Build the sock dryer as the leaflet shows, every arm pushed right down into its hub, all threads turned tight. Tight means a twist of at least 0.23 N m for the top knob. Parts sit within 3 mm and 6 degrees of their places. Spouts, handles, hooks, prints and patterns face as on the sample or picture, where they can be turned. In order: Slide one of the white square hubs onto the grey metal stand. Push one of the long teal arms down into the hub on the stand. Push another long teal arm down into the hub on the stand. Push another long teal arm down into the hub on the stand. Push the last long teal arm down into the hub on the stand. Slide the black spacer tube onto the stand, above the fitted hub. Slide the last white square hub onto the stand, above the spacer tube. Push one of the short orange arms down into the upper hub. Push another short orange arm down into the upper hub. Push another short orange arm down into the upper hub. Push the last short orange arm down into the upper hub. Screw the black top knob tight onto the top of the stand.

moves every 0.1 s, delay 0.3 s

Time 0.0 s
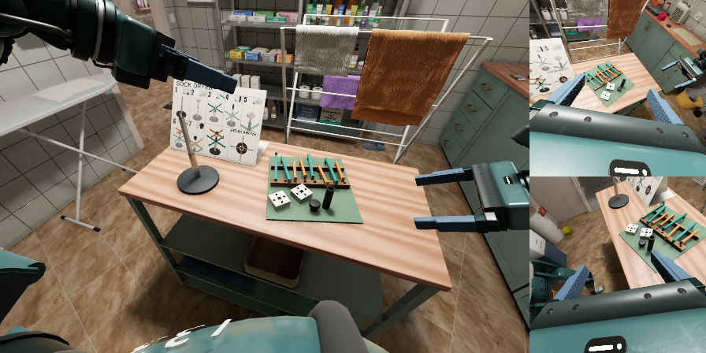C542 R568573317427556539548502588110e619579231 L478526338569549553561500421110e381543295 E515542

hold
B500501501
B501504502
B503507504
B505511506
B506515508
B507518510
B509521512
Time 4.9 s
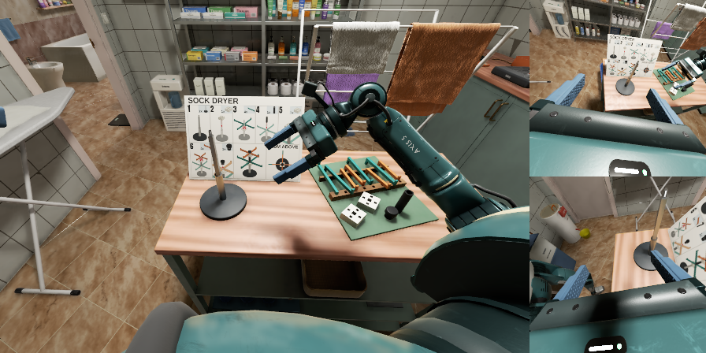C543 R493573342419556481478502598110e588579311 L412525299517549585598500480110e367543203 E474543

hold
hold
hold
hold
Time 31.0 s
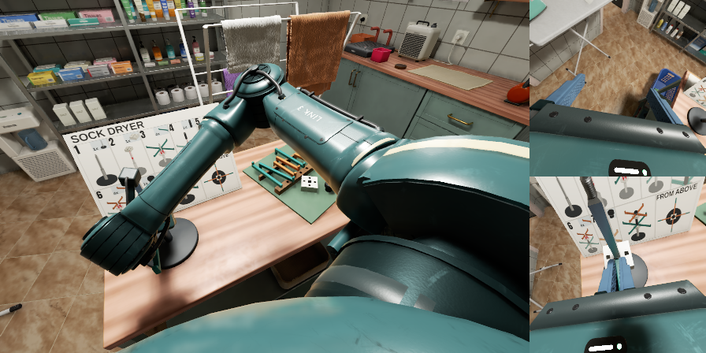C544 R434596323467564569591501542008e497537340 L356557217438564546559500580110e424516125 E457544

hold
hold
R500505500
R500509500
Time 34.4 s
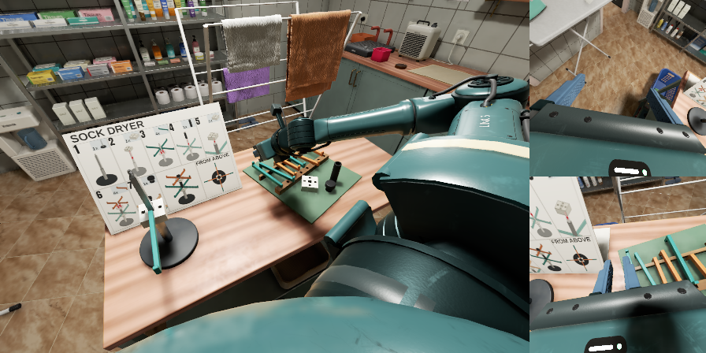C544 R494600387453566559579501562019e587539331 L356557217438564546559500580110e424516125 E457544

R522514534501498501500
R517512527500498500500
R515512524500498499500
R511513523501499500500
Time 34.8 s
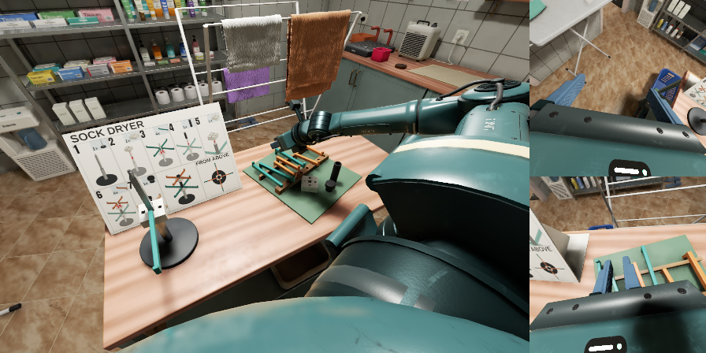C544 R507606405450565557576501565019e588539330 L356557217438564546559500580110e424516125 E457544

R506516521501499500500
R502514515
hold
R501501501
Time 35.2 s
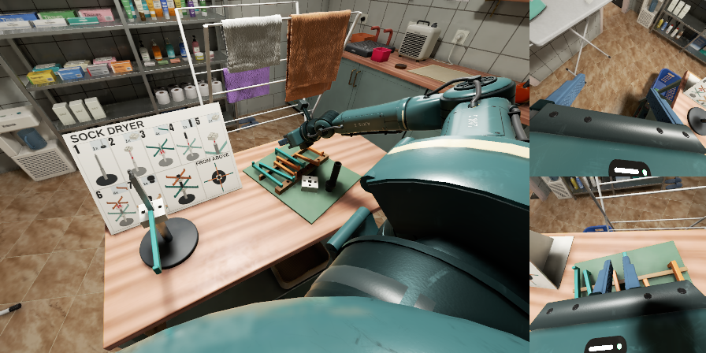C544 R513612416449565556574501567019e583540334 L356557217438564546559500580110e424516125 E457544

hold
hold
R495509504500499500500
R490517508
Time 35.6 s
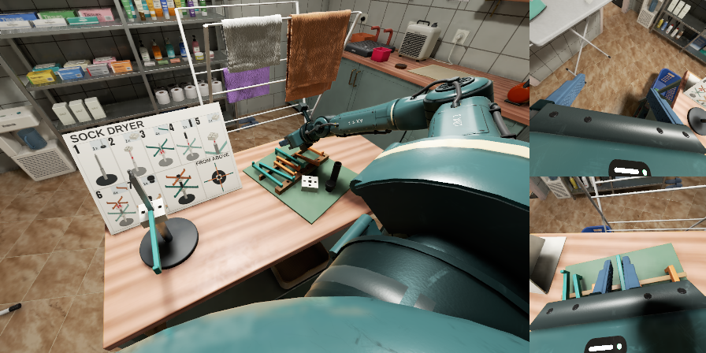C544 R514615420448564556574500568019e580541336 L356557217438564546559500580110e424516125 E457544

R489519509501499500500
R492516509
R494515507500500500500
R494513505
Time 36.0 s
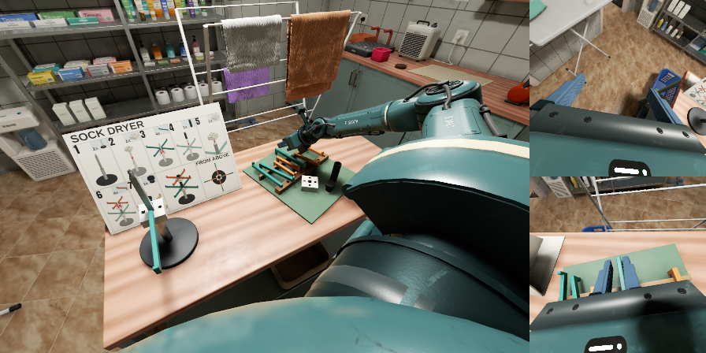C544 R512619422448565556573501568019e577543338 L356557217438564546559500580110e424516125 E457544

R497508503
hold
hold
R500499500500500500481
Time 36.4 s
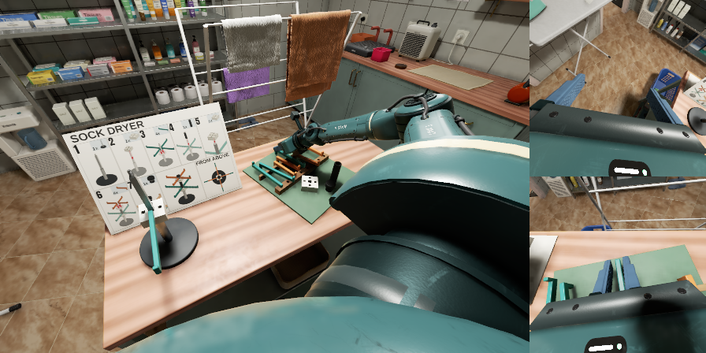C544 R509625425447564556573500569019e571550340 L356557217438564546559500580110e424516125 E457544

hold
hold
hold
hold
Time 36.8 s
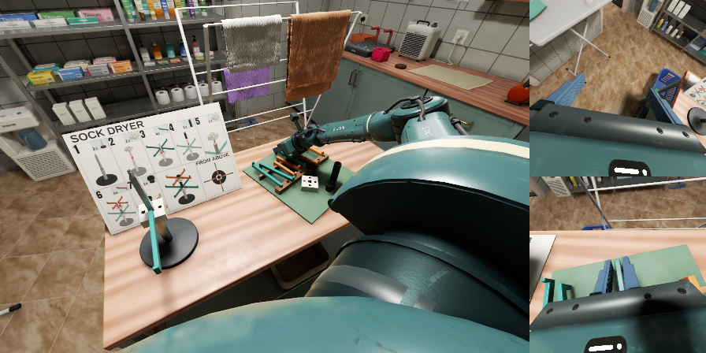C544 R509626425447564556573500569013e571550340 L356557217438564546559500580110e424516125 E457544

hold
R499488501
R498476498500499500500
R492474486500495500500
R483478472500490500500
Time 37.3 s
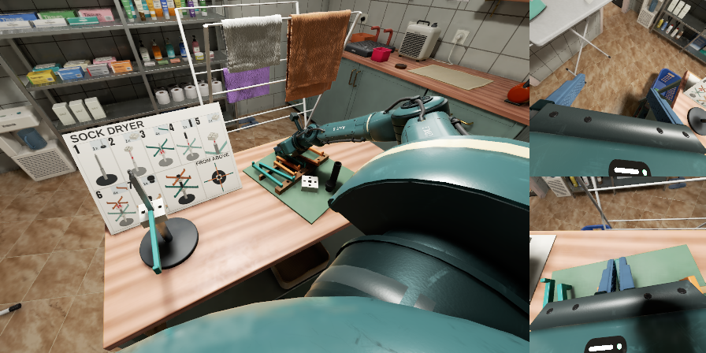C544 R508626425447564556573500569008e571550340 L356557217438564546559500580110e424516125 E457544

R476483462500486500500
R472487456499484500500
R471489453499483500500
R470489453500483500500
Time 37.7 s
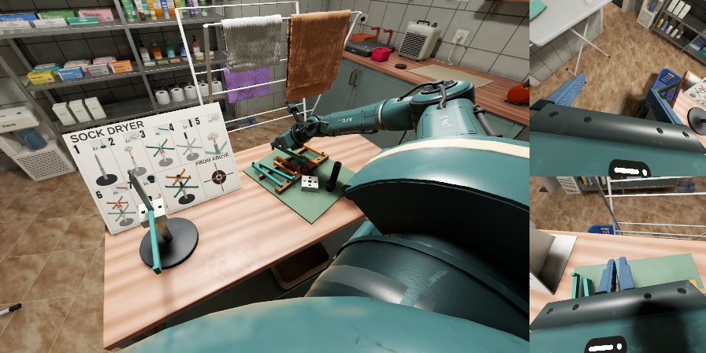C544 R503615417442564550565500576008e576543339 L356557217438564546559500580110e424516125 E457544

R469489454500483500500
R470489455499484500500
R470489455499484501500
R469488455500483501500
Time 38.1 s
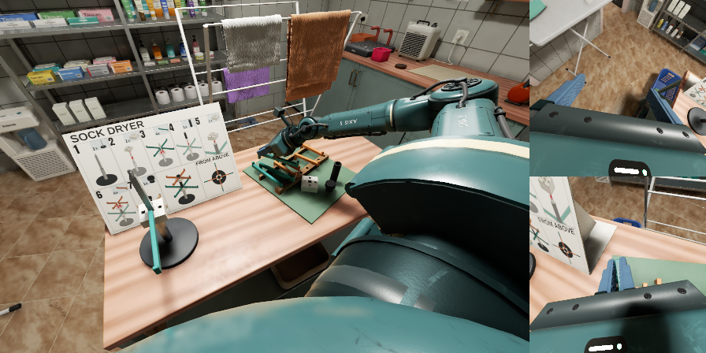C544 R491610396432564534544499590008e581541336 L356557217438564546559500580110e424516125 E457544

R469488454500483500500
R469487456500484500500e492496507
R469486456499484500500e488496508
R469486456499484500500e485497510
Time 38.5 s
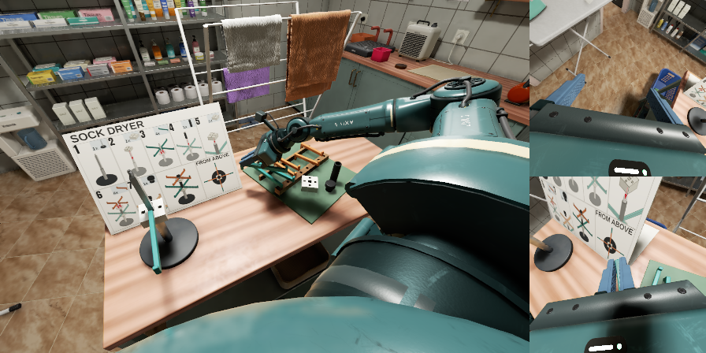C544 R478605377425564516521500598008e581541336 L356557217438564546559500580110e424516125 E457544

R469485456500484500500e483498510
R469484457500484500500e480496512
R469484459500485500500
R469484459500485500500
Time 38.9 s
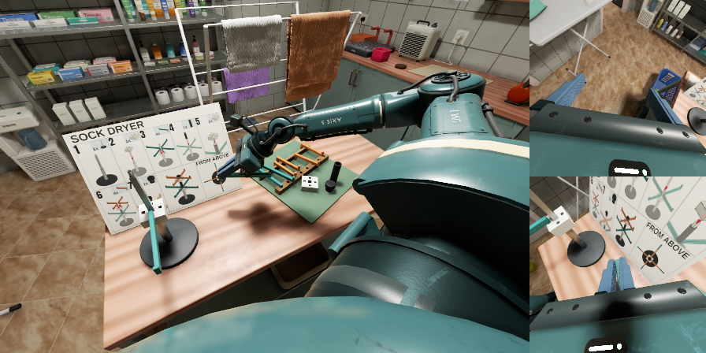C544 R464599357424564497496500600008e576539339 L356557217438564546559500580110e424516125 E457544

R468483459499485500500
R469484462499485500500
R474490470500488501500
R480496478500492501500
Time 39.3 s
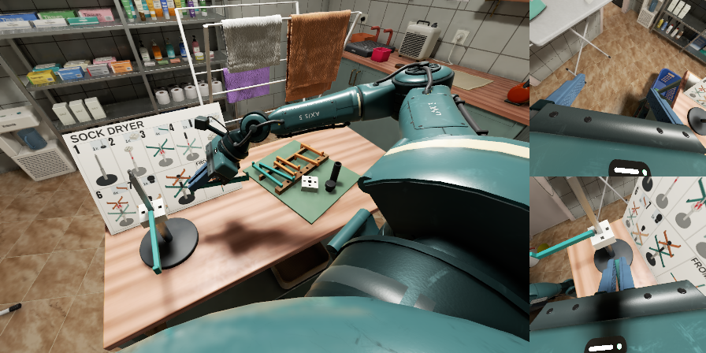C544 R451592338427565480473500596008e566538344 L356557217438564546559500580110e424516125 E457544

R490499489500496500500
hold
hold
R500500500
